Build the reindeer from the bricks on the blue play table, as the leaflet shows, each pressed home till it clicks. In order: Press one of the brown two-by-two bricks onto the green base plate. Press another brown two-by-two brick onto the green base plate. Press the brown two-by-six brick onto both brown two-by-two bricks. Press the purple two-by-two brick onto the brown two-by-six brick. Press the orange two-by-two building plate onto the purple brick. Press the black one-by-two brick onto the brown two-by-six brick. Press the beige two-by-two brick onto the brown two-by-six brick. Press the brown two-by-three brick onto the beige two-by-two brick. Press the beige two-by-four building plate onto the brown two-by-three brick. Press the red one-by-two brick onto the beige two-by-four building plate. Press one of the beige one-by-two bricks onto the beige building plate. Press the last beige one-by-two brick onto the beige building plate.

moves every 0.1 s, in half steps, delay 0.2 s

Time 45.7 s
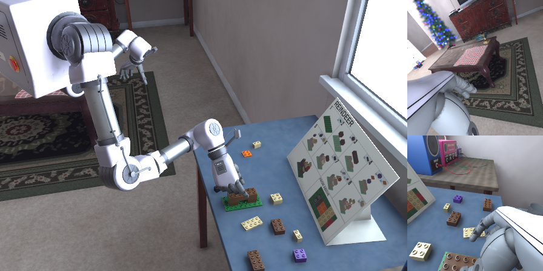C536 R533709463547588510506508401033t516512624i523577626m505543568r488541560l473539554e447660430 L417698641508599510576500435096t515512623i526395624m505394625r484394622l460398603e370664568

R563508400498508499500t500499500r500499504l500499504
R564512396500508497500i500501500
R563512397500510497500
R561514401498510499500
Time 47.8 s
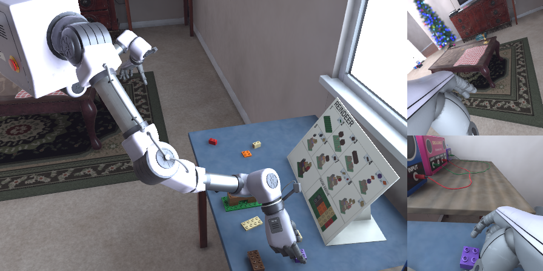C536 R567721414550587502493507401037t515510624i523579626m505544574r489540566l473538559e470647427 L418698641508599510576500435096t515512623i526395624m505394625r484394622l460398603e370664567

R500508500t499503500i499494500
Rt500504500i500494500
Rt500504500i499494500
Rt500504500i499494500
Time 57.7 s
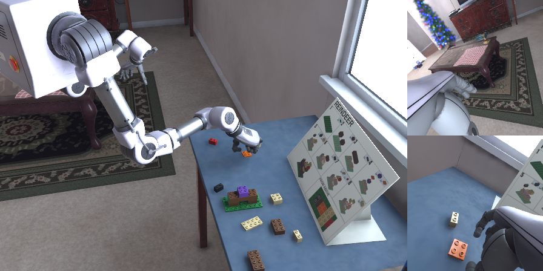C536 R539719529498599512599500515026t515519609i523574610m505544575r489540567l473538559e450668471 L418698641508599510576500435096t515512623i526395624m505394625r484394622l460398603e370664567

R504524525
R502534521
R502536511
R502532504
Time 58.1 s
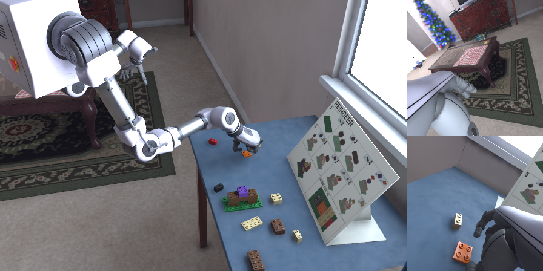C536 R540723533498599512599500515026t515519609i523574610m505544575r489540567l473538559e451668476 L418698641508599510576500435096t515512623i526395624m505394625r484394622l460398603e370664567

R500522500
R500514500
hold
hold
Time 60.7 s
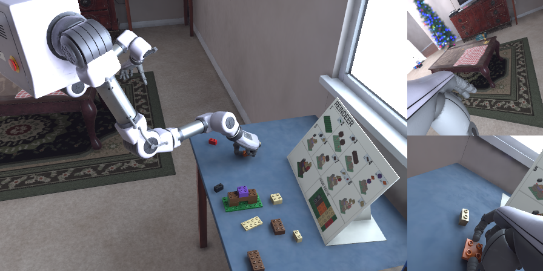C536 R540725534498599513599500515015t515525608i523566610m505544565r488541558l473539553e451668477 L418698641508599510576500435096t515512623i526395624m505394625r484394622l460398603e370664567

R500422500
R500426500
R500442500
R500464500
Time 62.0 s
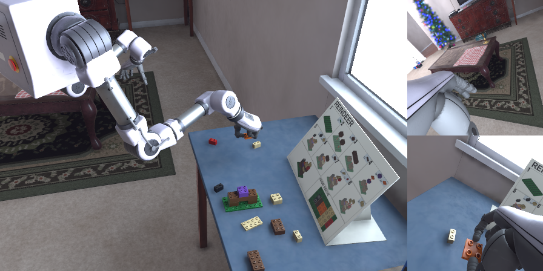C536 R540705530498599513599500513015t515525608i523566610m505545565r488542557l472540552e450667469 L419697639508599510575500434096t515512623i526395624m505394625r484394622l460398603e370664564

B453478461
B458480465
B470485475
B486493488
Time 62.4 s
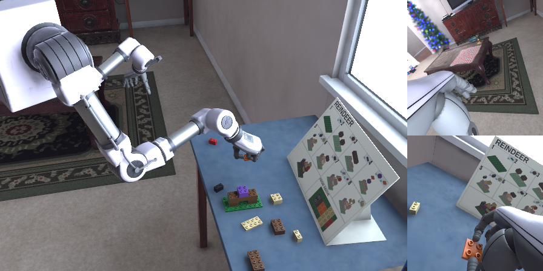C536 R536706491500599512600500503015t515525608i523566610m505545565r488542557l472540552e440667441 L427698613509599508568500427096t515512623i526395624m505394625r484394622l460398603e371664544

hold
hold
hold
hold
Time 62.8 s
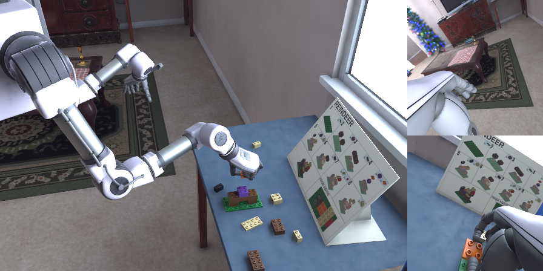C536 R534705481500599513600500499015t515525608i523566610m505545565r488542557l472540552e438667436 L429697606509599509565500424096t515512623i526395624m505394625r484394622l460398603e370664541

hold
hold
R495500484503498500500
R490502463503496500500
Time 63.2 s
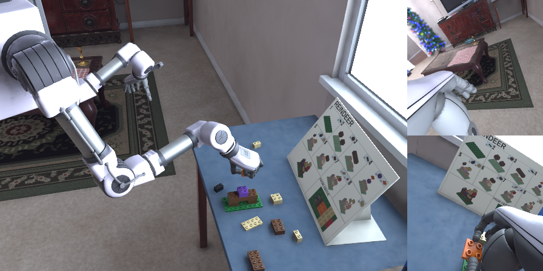C536 R534706481500599513600500499015t515525608i523566610m505545565r488542557l472540552e438667436 L429698606509599508565500424096t515512623i526395624m505394625r484394622l460398603e370664541

R485506447504496501500
R485510447506496499500
R488518462
R494522478503498500500
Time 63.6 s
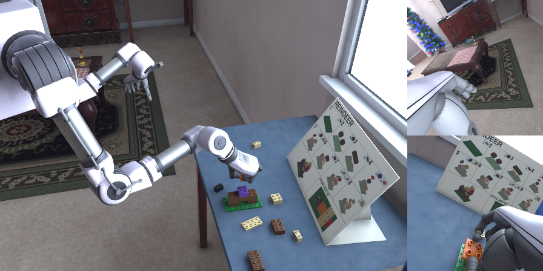C536 R532707473500599515600500502015t515525608i523566610m505545565r488542557l472540552e435667423 L429698606509599508565500424096t515512623i526395624m505394625r484394622l460398603e370664541

R499514494
hold
hold
hold
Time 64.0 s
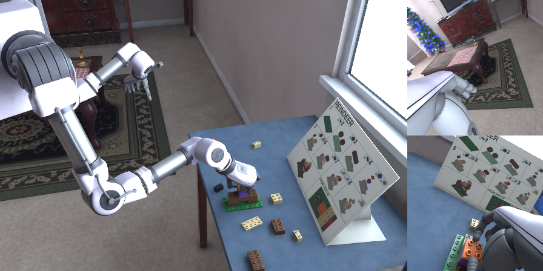C536 R531710469500599517600499503015t515525608i523566610m505545565r488542557l472540552e434667420 L429698606509599508565500424096t515512623i526395624m505394625r484394622l460398603e370664541

R499504494510500493500
R500508490522502487500
R497508490521502488500
R498506496514500491500
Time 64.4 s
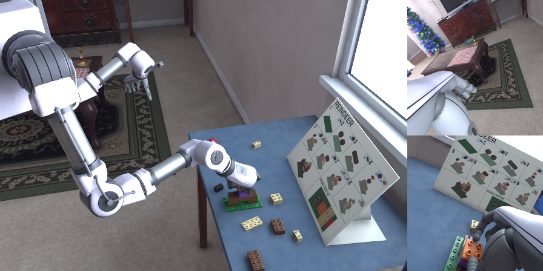C536 R531710468505597524600494502015t515525608i523566610m505545565r488542557l472540552e432667415 L429698606509599508565500424096t515512623i526395624m505394625r484394622l460398603e370664541

R503502502
R506500505
R505500506499500502500
R501502506495500504500
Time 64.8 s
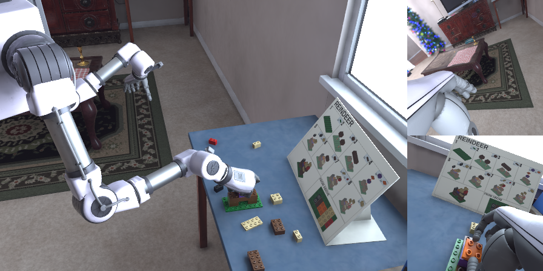C536 R531711468509595530599490502015t515525608i523566610m505545565r488542557l472540552e431667413 L429698606509599508565500424096t515512623i526395624m505394625r484394622l460398603e370664541

R500502503488500509500
R500502503483500513500
R502502504485500511500
R500502503488500509500
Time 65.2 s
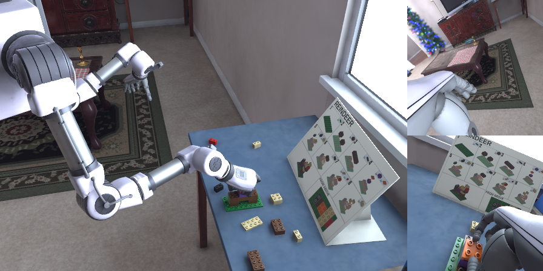C536 R531711469503597523600496503015t515525608i523566610m505545565r488542557l472540552e433667417 L429698606509599508565500424096t515512623i526395624m505394625r484394622l460398603e370664541

R498506499492500504500
R497512498
R495516496
R494520495
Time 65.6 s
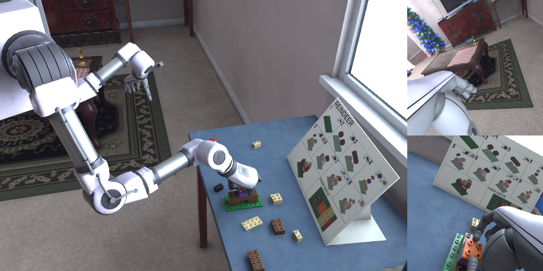C536 R531712469500598517600499503015t515525608i523566609m505545565r488542557l472540552e435667420 L429698606509599508565500424096t515512623i526395624m505394625r484394622l460398603e370664541

R492522497
R491524496
hold
R491520496
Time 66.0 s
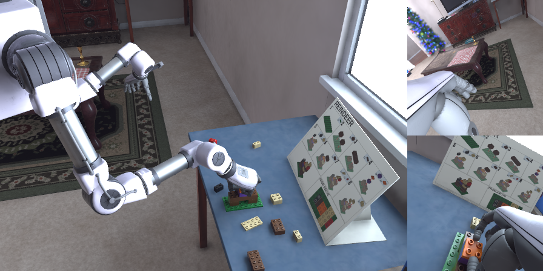C536 R531713469501598518600498503015t516525607i523567608m505545565r488542557l472540552e434667420 L430698606510599508565500424096t515512623i526395624m505394625r484394622l460398603e370664541

R495510496
R500500497
R500498497
hold
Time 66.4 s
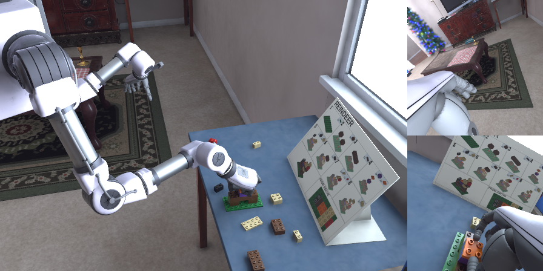C536 R531713469500599517600499503015t516525608i523566609m505545565r488542557l472540552e435667420 L429698606509599508565500424096t515512623i526395624m505394625r484394622l460398603e370665541

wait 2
Rt501502500i500496500
Rt500497508i500505510m500500501
Rt500485515i502521517m500499504r500499503l500500501
Rt499470515i503533514m500500506r500499505l500499503
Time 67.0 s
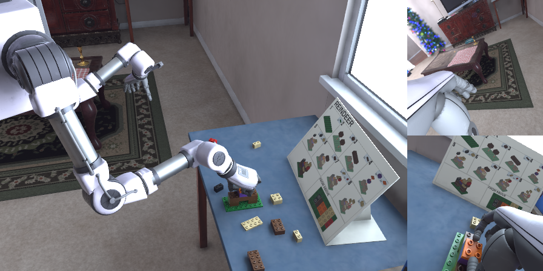C536 R531713468500599517600499503015t516525608i523566610m505545565r488542557l472540552e435667420 L429698606509599508565500424096t515512623i526395624m505394625r484394622l460398603e370664541

Rt500468508i503529506m500500506r500499506l500499505
Rm500500506r500499506l500499505
Ri501507499l500499504
Rt500496499i500504499l500499503
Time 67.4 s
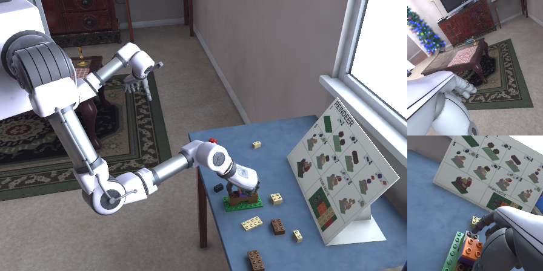C536 R531713468500599517600500503066t515492624i525601626m505544572r489540564l473539557e435667420 L429698606509599508565500424096t515512623i526395624m505394625r484394622l460398603e370664541

hold
hold
R500486500t500507501i500495501
R500474500t500511502i499492501
R500468500t500513501i499489500
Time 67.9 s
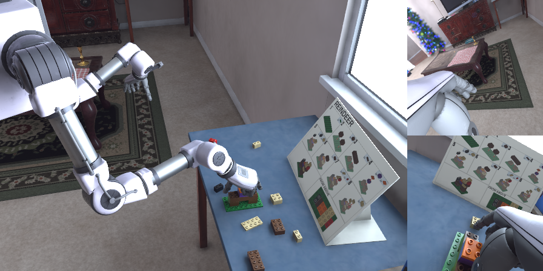C536 R531712468500599517600499503070t515489623i526603625m505544574r489540566l473538560e435667420 L429698606509599508565500424096t515512623i526395624m505394625r484394622l460398603e370664541

R495466504499498502500t500511501i499490500
R479472515496486499500i499490500
R461486526490472497500t500503499i500495500
R444506533486462495500t500501498i500496500
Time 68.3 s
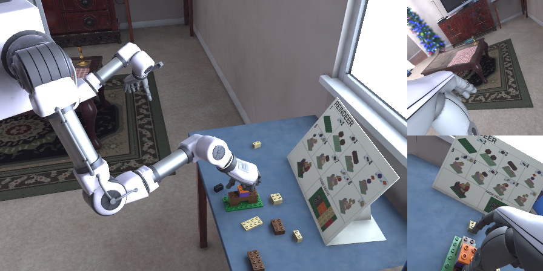C536 R530705469500599516600500504050t515503627i525591626m505544574r489540566l473538560e435667419 L429698606509599508565500424096t515512623i526395624m505394625r484394622l460398603e370664541

R437522538485458494500t500495499i500500499
R442530535486462495500t500501500i500494500m500500499r500500499l500500499
R453532527489468495500t500500499i500499500m500499500r500500501l500500499
R469528519494478495500t500503500l500500499
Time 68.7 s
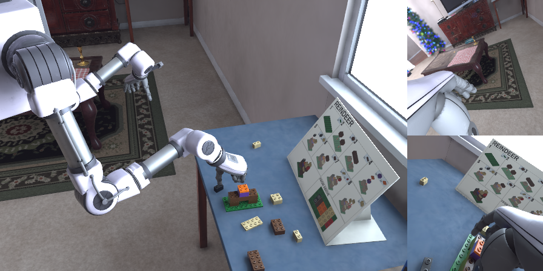C536 R519707476501600506595498531048t515503625i524586625m505544574r489540566l473538560e425670424 L429698606509599508565500424096t515512623i526395624m505394625r484394622l460398603e370664541

R480524510497488498500t500503500m500500501r500500501l500500501
R494512505500494500500i500497500m500501500r500500499l500500501
Rt500506500i500493500m500500497r500500497l500500498
Rt500501500i500501500m500499500r500500499l500500499
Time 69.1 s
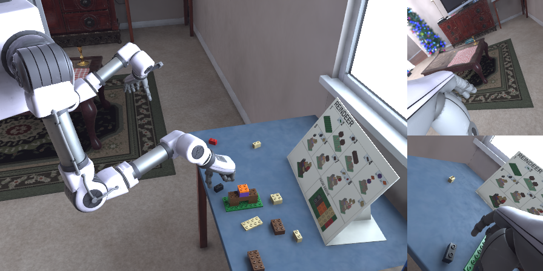C536 R513713479503600502589497545044t515505625i524585626m505543574r489540566l473538559e420671426 L429698606509599508565500424096t515512623i526395624m505394625r484394622l460398603e370664541

Rm500500501r500500501l500500501
Ri500498500l500500502
R497506510t500502500l500500501
R497512520
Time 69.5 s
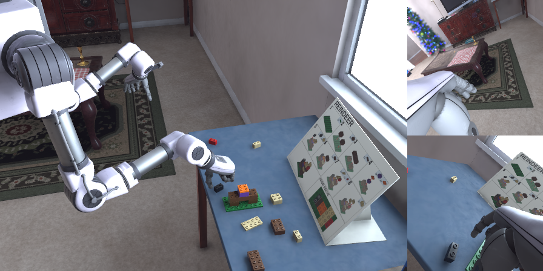C536 R513713479502600502589497545042t515507625i524584626m505543574r489540566l473538560e420671426 L429698606509599508565500424096t515512623i526395624m505394625r484394622l460398603e370664541

R495524526t500503500i500495500
R496534522t500503500i500495500
R498536513i500495500
R499530504t500503500i500495500
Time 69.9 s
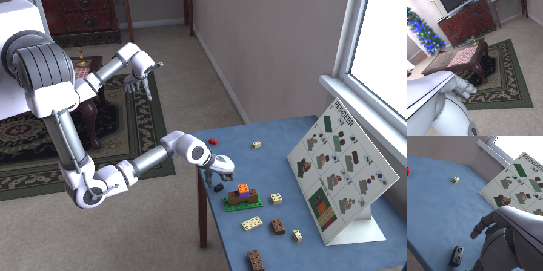C536 R512717483502600502589497545036t515510625i523577626m505544575r489540566l473538560e419671431 L429698606509599508565500424096t515512623i526395624m505394625r484394622l460398603e370664541

R500522500t500504500i500495500
R500514500i500495500
R500506500t500505500i500495500
R500502500t500505500i500495500
